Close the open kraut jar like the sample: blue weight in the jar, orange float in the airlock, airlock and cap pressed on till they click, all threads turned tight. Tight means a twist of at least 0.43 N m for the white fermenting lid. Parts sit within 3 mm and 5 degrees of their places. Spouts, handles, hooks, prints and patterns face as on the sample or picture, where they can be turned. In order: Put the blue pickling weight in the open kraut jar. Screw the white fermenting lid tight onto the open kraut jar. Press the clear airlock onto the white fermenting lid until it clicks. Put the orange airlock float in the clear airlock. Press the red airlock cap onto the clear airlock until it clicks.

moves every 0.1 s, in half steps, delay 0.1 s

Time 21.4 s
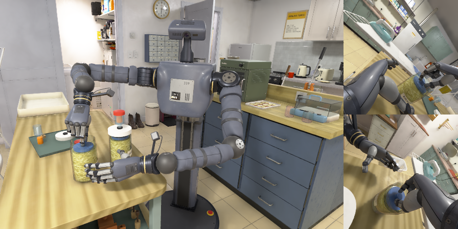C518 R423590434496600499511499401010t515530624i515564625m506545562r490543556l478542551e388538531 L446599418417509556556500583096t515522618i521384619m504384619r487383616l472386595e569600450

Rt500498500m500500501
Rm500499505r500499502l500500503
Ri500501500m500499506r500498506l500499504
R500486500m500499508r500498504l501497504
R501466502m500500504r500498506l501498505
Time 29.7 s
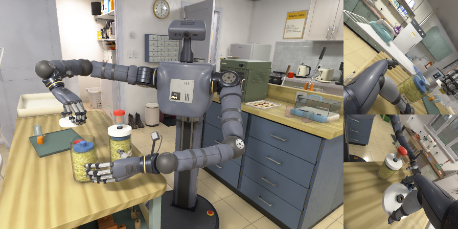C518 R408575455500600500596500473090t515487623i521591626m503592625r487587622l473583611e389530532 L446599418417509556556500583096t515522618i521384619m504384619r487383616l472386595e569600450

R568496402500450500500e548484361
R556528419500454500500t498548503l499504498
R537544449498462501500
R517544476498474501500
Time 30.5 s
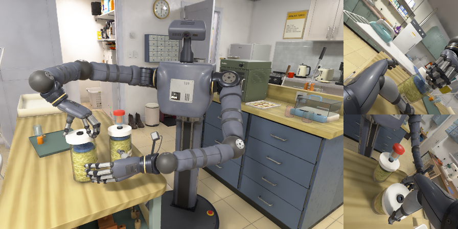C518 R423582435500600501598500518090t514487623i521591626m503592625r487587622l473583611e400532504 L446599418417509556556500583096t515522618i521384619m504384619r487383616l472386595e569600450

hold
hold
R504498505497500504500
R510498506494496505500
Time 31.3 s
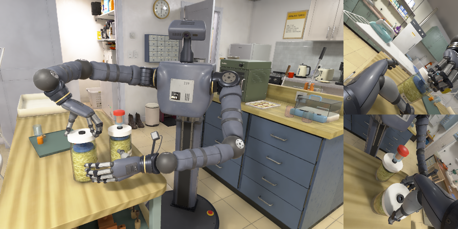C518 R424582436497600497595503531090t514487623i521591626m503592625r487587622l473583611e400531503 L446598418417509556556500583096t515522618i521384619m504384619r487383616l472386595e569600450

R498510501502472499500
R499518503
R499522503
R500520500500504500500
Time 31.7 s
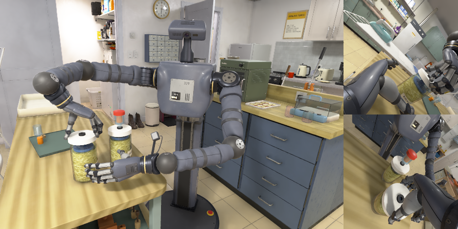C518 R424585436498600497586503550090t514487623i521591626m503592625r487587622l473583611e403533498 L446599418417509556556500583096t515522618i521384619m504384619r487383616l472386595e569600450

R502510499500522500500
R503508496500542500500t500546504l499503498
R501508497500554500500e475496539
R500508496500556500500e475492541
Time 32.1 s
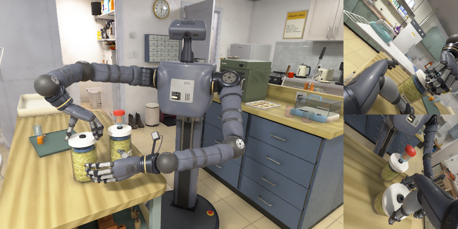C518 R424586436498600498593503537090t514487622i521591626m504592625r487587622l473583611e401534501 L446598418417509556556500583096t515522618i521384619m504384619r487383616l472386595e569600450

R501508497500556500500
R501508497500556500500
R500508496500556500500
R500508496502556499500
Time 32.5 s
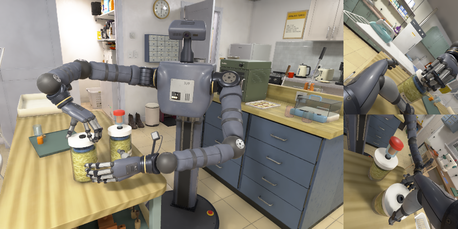C518 R425586435497600498600503498090t513486622i521591626m504592625r487587622l473582611e396532510 L446598418417509556556500583096t515522618i521384619m504384619r487383616l472386595e569600450

R498508496502556499500t502546504m501482498l499504498e483490544
R498508496500556500500
R498508496500556500500
R498508496500556500500
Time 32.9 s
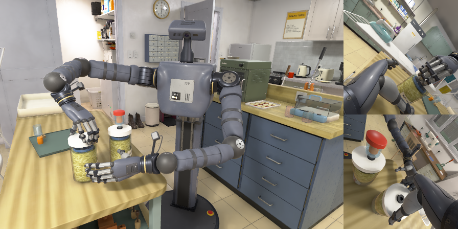C518 R425586434496600500592503460090t513486622i521591626m504592625r487587622l473583611e393531518 L446598418417509556556500583096t515522618i521384619m504384619r487383616l472386595e569600450

R498508496502556499500t503545504
R498508496502556499500e496478529
R498508496500556500500e499472525
R497508499500556500500e501472520
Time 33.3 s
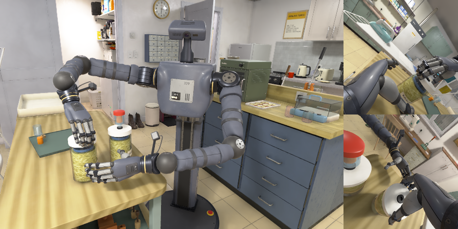C518 R425586433497600501569503428090t514486622i521591626m504592625r487587622l473583611e391528525 L446598418417509556556500583096t515522618i521384619m504384619r487383616l472386595e569600450

R497508499502556499500e501478515
R497508499502556499500e500492509
R496508497500556500500e498504505
R496508497500556500500
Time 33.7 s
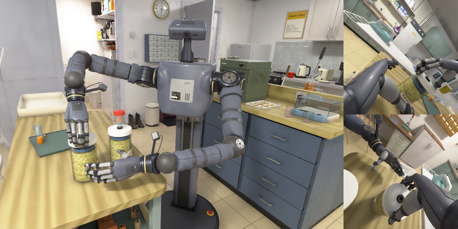C518 R424586433497600503535503407090t514486622i521591626m504592625r487587622l473583611e391523528 L446598418417509556556500583096t515522618i521384619m504384619r487383616l472386595e569600450

R496508497500556500500t503545504
R497508499502556499500
R497508499501556497500
R497508499500556500500
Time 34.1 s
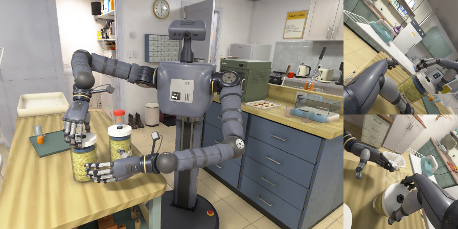C518 R423586432499600504491503400090t515486622i521591626m504592625r487587622l473583611e392521526 L446598418417509556556500583096t515522618i521384619m504384619r487383616l472386595e569600450

R496508500500556500500
R496508500500556500500
R496508500500556500500e518484464
R496508500500556500500e521482461
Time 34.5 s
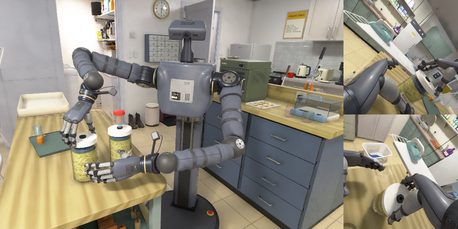C518 R422586432500600503454503411090t516486622i521591626m504591625r488587622l473583611e395518520 L446598418417509556556500583096t515522618i521384619m504384619r487383616l472386595e569600450

R496508500502556499500e523484460
R496508502500556500500e525488459
R496508502500556500500t501544504i498476498l500503498e525490459
R496506502500556500500
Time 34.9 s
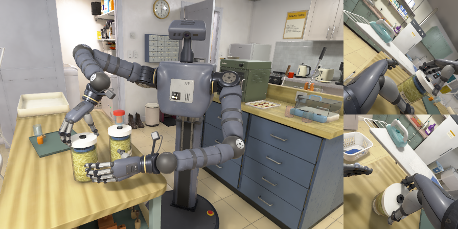C518 R422586432501600503426503433090t516486622i521591626m504591625r488587622l473583611e399515514 L446598418417509556556500583096t515522618i521384619m504384619r487383616l472386595e569600450

R496506502500556500500
R497506504500556500500
R499504503502556499500
R499504503502556499500e528496462
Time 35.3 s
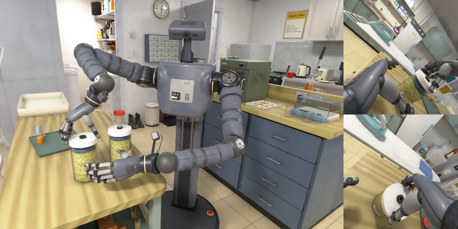C518 R421586432502600502406503466090t515486622i521590626m504591625r487586622l474583611e404514507 L446598418417509556556500583096t515522618i521384619m504384619r487383616l472386595e569600450

R499504503500556500500
R497504504500556500500
R497502504500546500500t500544505i499477499
R499502503500534500500
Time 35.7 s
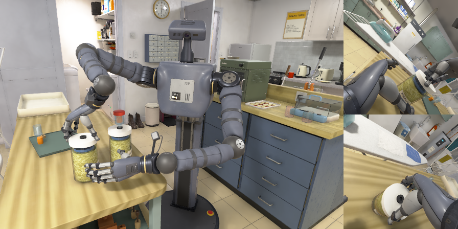C518 R421587433504600501401503510090t515486622i521590626m504591625r487586622l474583611e409515498 L446598418417509556556500583096t515522618i521384619m504384619r487383616l472386595e569600450

R499502503500530500500
R499500503500526500500
R501500502500516500500
hold
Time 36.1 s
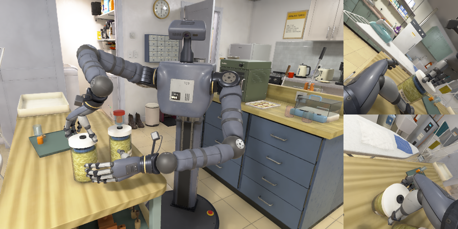C518 R420586433504600500404503528090t515486622i521590626m504591625r487586622l474583611e411516496 L446598418417509556556500583096t515522618i521384619m504384619r487383616l472386595e569600450

R500502500500502500500
hold
Rt500532506i499483500m501488499r501497500l500499500
R500500500t500510503i499494500m500496500r500499500l500501500 L498500501
Rt500499500i500501500m500501500r500501500 L496502502
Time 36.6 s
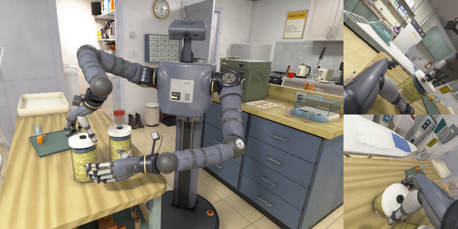C518 R420586434504600500405503530090t515485622i521590626m504591625r488586622l474581611e411516496 L446598418417509556556500583096t515522618i521384619m504384619r487383616l472386595e569600450

R508500498500500504500t500498499i500502500m500502500r500502500l499505499 L495502503
R515500499499496507500t500498499i500503500m500503500r500504500l500504499 L494502505
R513500500498478505500t500496498i500504500m500504500r500504500l500504499e504488503 L490504507
R506500499499456503500t500492495i500518496m500520497r500517500l499516494e490484520 L488504508
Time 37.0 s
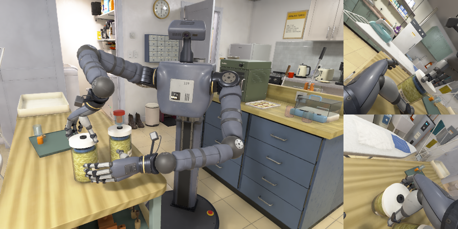C518 R422587433501600500404501529096t515483621i521593626m504594625r487589622l473585610e412515495 L445599419417509556556500583096t515522618i521384619m504384619r487383616l472386595e569600450

R502500499500426500500t500494496i500522493m500520496r500520497l499518492 L486506511
R500500500500404500500t500499498i500514495m500514496r500518496l499519490 L482506513
R500502500500394500500t502504501i500503498m500503498e446500577 L478508515
R502502499500392500500t502505503l499508495 L477508516
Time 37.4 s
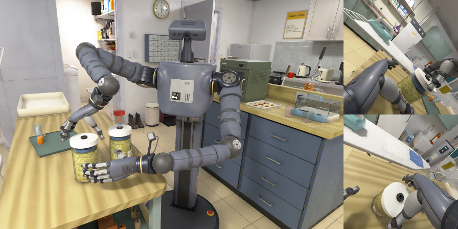C518 R423587433500600500402500480096t515477617i521614620m504613622r487609620l473601604e406513503 L442600421417509556556500583096t515522618i521384619m504384619r487383616l472386595e566600451

R504502500499392498500t501503502r500502500e439536590 L477510516
R503502501499394498500r500501500l499503498 L477510516
R499502503500400500500l499503498 L475508517
R500500500498406501500t499500500 L477508516
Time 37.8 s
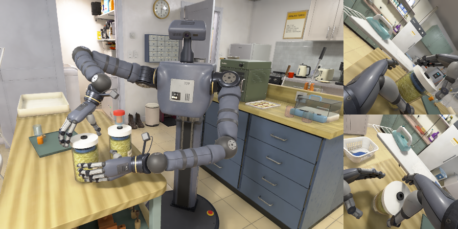C518 R423587433500600501453501412096t517482620i521612621m504613621r487613619l472608600e393521524 L436602424418509556556500583096t515522618i521384619m504384619r487383616l472386595e561601453

R502500499499412498500 L478506515
R500502500499420498500t499500500 L482506513
R500500500499424498500 L482506513
R500502500499426498500e490544503 L483508511
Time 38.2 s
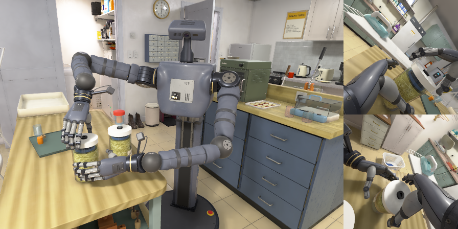C518 R424588433499600500514500401096t516482620i521612621m504613621r487613618l472611598e390527530 L432604428417509556556500583096t515522618i521384619m504384619r487383616l472386595e557602454

R500500500499424498500 L483506511
R499502503500422500500 L485504510
R499502503498414501500 L486506511
R501502502500406500500 L486506511
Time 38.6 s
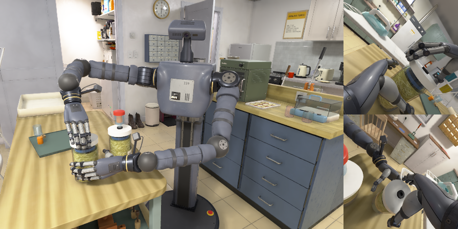C518 R423588434500600500564500424096t515482620i521612621m504613621r487613618l471611598e389535526 L428605430417509556556500583096t515522618i521384619m504384619r487383616l472386595e554602456

R501502502500398500500 L486506511
R501500502500394500500e534510410 L486506509
R500502500500392500500 L490504507
R500500500498392501500 L492500506
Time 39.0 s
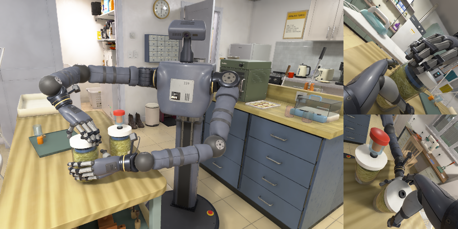C518 R423588434500600500598500478096t515482620i521612621m504613621r487613618l471611598e393538514 L425606432417509556556500583096t515522618i521384619m504384619r487383616l472386595e552603457

R501500502499406503500e550500420 L494502505
R499500503501428502500 L495502503
R498498501501456502500
R498500501
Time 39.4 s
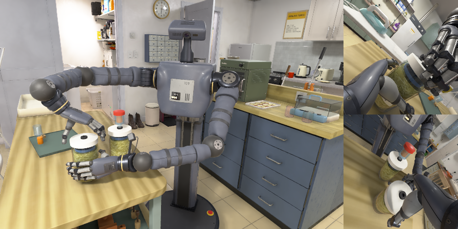C518 R423588434501600500590499544096t515482620i521612621m504613621r487613618l471611598e403539498 L424607433417509556556500583096t515522618i521384619m504384619r487383616l472386595e550603458

hold
hold
R500498500t500502501m500499501r500498501l500496503
Rt500505503i500496503m500496503r500494503l501491506
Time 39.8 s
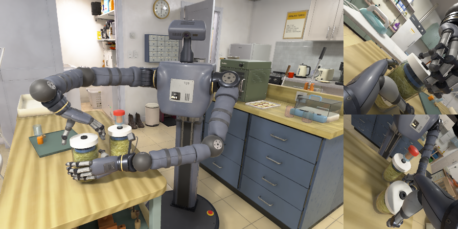C518 R423588434501600500586500550096t515482620i521612621m504613621r487613618l471610598e405539496 L424607433417509556556500583096t515522618i521384619m504384619r487383616l472386595e550603458

hold
Rt500505502i500494503m500495503r500495502
Rt500506502i500493503m500494501r500495501l500496502
Ri500494502m500494501r500495500l500496502
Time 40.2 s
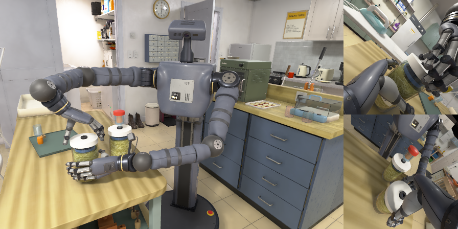C518 R423588434500600500587500550096t515486623i521608623m504609624r487607621l472602604e405539496 L424607433417509556556500583096t515522618i521384619m504384619r487383616l472386595e550603458

Rm500495500r500495500
R500502500i500502499m500494500r500495500l500502499
R500504500t500497499m500499500r500495500l500501499
R500506500500504500500t500515503i500488503m500496501l500499501
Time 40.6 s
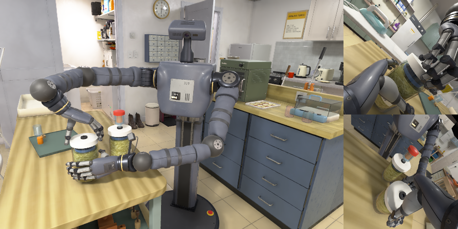C518 R423588434500600500587500550096t516490624i521605624m504602625r487600622l472600605e405539496 L424607433417509556556500583096t515522618i521384619m504384619r487383616l472386595e550603458

R500506500500522500500t500535503i499477504m500491501
R500506500500544500500t501550500i499470504m501485501r500492501e475496535
R500506500500572500500i499473503m500485500r500491501
R499506498501596502500t503549499i499470501m500481500l500497502
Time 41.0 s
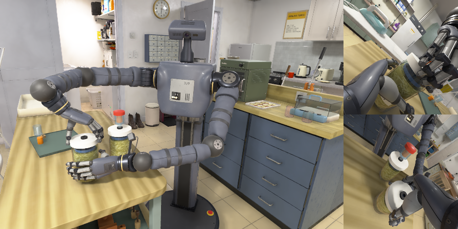C518 R424588434500600500595500530092t515495625i522601625m504602625r487598621l472598606e400538503 L424607433417509556556500583096t515522618i521384619m504384619r487383616l472386595e550603458

R499506498500606500500r501491501e450494593
R499506498500608500500
R499506498500608500500 L500500500
R499506498500604500500e477480576
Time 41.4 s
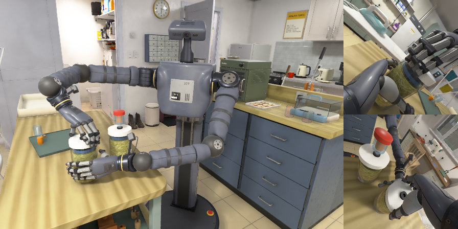C518 R424589434500600500594500466091t515494625i522600625m503602625r487597622l473593608e392537517 L424607433417509556556500583096t515522618i521384619m504384619r487383616l472386595e550603458

R499506498499594498500e488464557
R499506498499584498500
R499506498500578500500
R500506500502576499500
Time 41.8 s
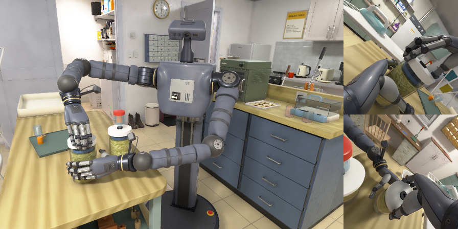C518 R424589433500600500551500414091t515495625i523600625m503601625r487597622l473593608e389531529 L424606433417509556556500583096t515522618i521384619m504384619r487383616l472386595e550603458

R500506500502576499500e503484501
R498506501500578500500e500510491
R497506499500586500500
R497506499502596499500
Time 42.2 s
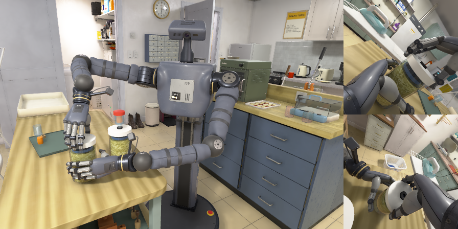C518 R423589433500600500491500400091t516495625i523600625m503601625r487597622l473593608e390529528 L424607433417509556556500583096t515522618i521384619m504384619r487383616l472386595e550603458

R499506498502602499500t502548499i496471501m502481500r502491501
R499508498500606500500
R497508499500608500500e541486411
R496508502503610501500e548486410
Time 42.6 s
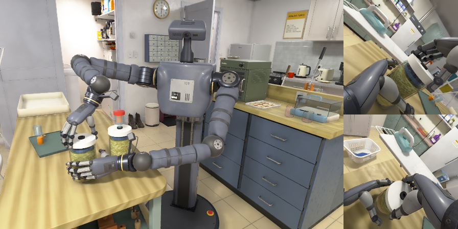C518 R423589433500600500433500426091t516495625i522600625m503601625r487597622l473593608e394527518 L424607433417509556556500583096t515522618i521384619m504384619r487383616l472386595e550603458

R497508504503610501500e551494413
R499506503502604499500e549504423
R501506502502586499500e543502441
R501504502500564500500e536488460
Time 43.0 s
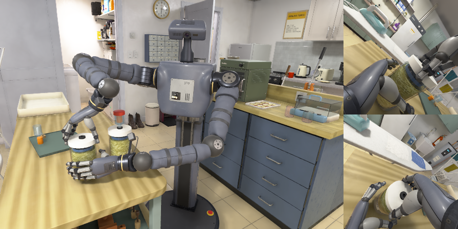C518 R422589433500600500400500502091t516494625i522600625m503601625r487597622l473593608e406525498 L424607433417509556556500583096t515522618i521384619m504384619r487383616l472386595e550603458

R501494502500536500500e525478479
R499484503
R498474501e505480502
R500468500498498501500e503480505
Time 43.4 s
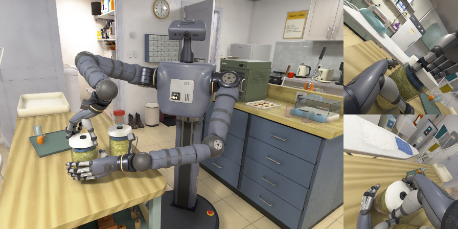C518 R422589433500600501403500524091t517494625i521600625m503601625r487596622l473593608e409522496 L424607433417509556556500583096t515522618i521384619m504384619r487383616l472386595e550603458

R504472500498484501500e498482510
R505476502500466500500t499548499r502493500
R503480501500444500500
R500486500500426500500
